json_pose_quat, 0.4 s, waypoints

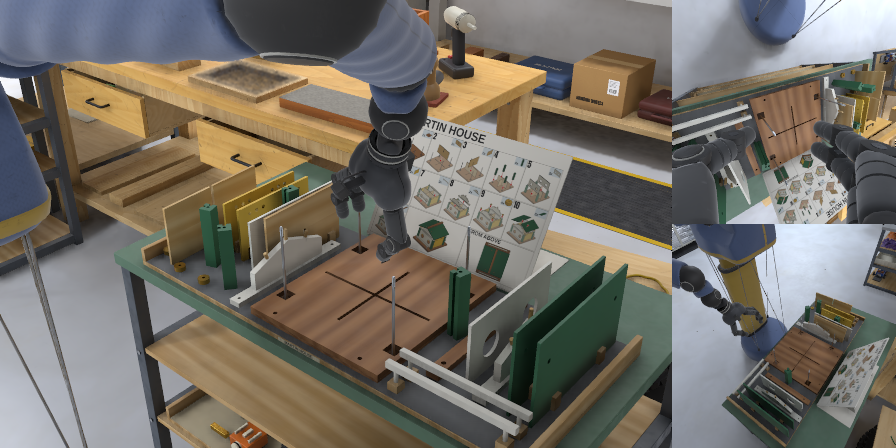R 535 -442 339, 18 41 -89, 15 89 44, 74, tips 0 -49 177, 15 48 178, -15 48 178. Base. Camera -245 -1243 968, 58 65 -49, 73 -68 -3
{"arm": {"position": [0.535, -0.442, 0.339], "rotation": [0.072, 0.092, 0.969, 0.219], "gripper": 0.074, "thumb": [0.000, -0.049, 0.177], "index": [0.015, 0.048, 0.178], "middle": [-0.015, 0.048, 0.178]}, "base": [0.000, 0.000, 0.000]}

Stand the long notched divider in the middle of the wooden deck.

{"arm": {"position": [0.519, -0.313, 0.287], "rotation": [0.020, 0.140, 0.933, 0.331], "index": [0.015, 0.048, 0.179], "middle": [-0.015, 0.048, 0.179]}}
